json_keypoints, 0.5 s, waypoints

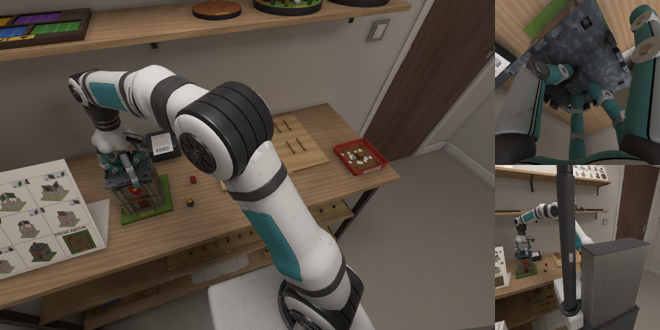R 559 384 194, 0 11 -99, -4 99 11, 26, tips 0 -23 147, 89 -29 145, 12 16 146, -12 16 146, -89 -29 145. Base. Head -18 49. Camera 16 165 716, 62 -20 -76, -30 -95 0
{"arm": {"points": [559.1, 370.0, 313.2, 559.4, 360.9, 191.4, 557.7, 406.6, 196.6], "thumb": [0.0, -23.1, 146.6], "index": [89.5, -28.8, 145.0], "middle": [11.6, 16.2, 145.9], "ring": [-12.2, 15.8, 146.3], "little": [-89.1, -29.1, 145.0]}, "base": [0.0, 0.0, 0.000], "head": [-0.309, 0.862]}

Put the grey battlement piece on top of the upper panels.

{"arm": {"points": [556.2, 375.0, 303.3, 557.6, 369.1, 182.5, 555.8, 400.2, 185.0], "thumb": [0.0, -10.1, 139.6], "index": [89.9, -29.0, 144.5], "middle": [11.1, 8.2, 142.8], "ring": [-12.2, 6.8, 143.3], "little": [-89.5, -29.3, 145.0]}, "base": [-0.2, -0.2, 0.000], "head": [-0.306, 0.861]}
